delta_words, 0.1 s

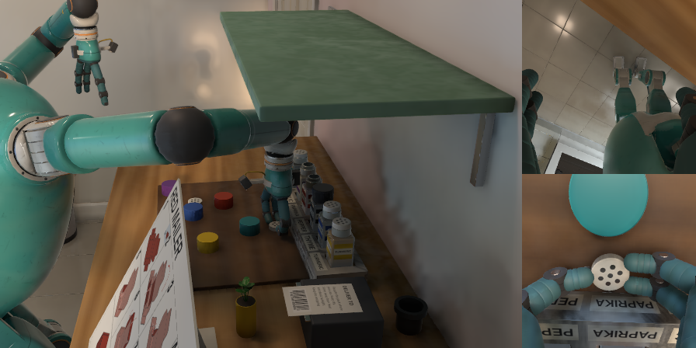R 35 607 1110, -2 100 0, -26 -1 97, 25, tips 0 -22 129, 12 20 130, -12 20 131. L -452 421 1524, 0 100 1, 61 1 -79, 126, tips 0 75 145, 12 -74 147, -12 -74 147. Base. Camera 617, 0 40 92, 100 0 0

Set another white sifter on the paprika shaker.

R up 2 close 15t500515492i500487494m500487493 L right 0 B500500500
